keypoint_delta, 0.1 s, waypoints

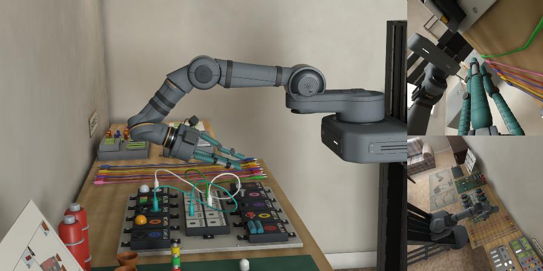R 83 451 1688, 91 40 6, -40 92 -2, 23. Camera 515, -1 21 98, 100 3 0

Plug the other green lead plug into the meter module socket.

R538518526499501499499501499
